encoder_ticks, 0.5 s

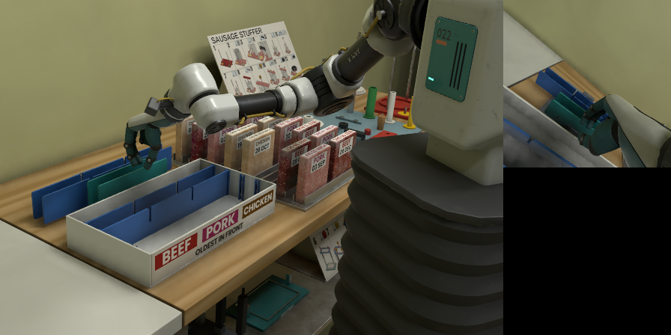R joints -12 50 111 8 -80 76, 385 -513 119, 6 -7 -100, 54 -84 9, 12, tips 15 33 124, 23 60 125, 6 60 125, -10 40 66, -21 39 60. Torso joints 448. Base. Camera 723 692 638, -41 -83 -39, -91 42 6
1915,2612,3313,2137,1138,2912,12,15,33,124,23,60,125,6,60,125,-10,40,66,-21,39,60,448,0,0,2048

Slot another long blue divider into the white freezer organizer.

2116,2588,3013,2173,1258,2743,13,14,32,124,23,60,125,5,61,125,-10,40,65,-21,39,60,448,0,0,2048
